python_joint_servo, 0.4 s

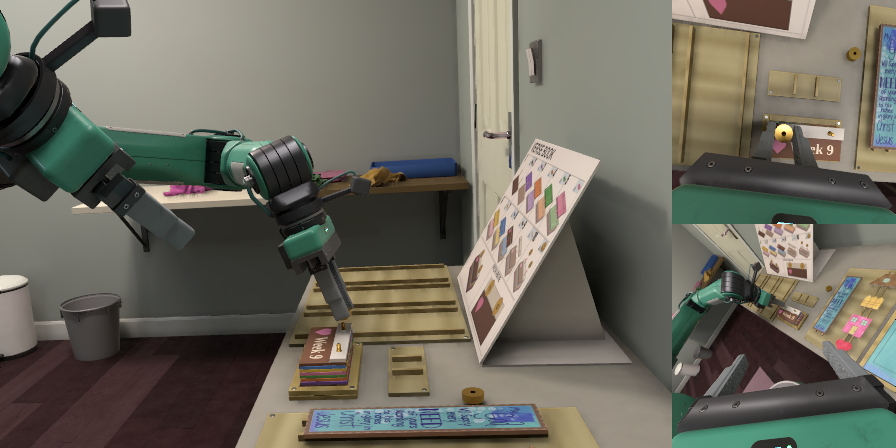R joints 56 33 -27 116 -89 87 18, 558 -90 282, 14 78 -60, 78 -47 -42, 110. L joints 76 51 -78 110 -117 84 64, 636 252 74, 35 4 -94, 10 -100 0, 25. Torso joints 545. Camera 870 -590 354, -26 95 -18, 96 26 -6
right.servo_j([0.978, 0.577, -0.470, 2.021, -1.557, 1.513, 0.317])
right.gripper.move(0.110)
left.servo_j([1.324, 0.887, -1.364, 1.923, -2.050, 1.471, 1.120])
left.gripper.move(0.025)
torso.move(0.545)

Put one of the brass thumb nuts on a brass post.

left.servo_j([1.307, 0.885, -1.370, 1.919, -2.069, 1.455, 1.123])
left.gripper.move(0.016)
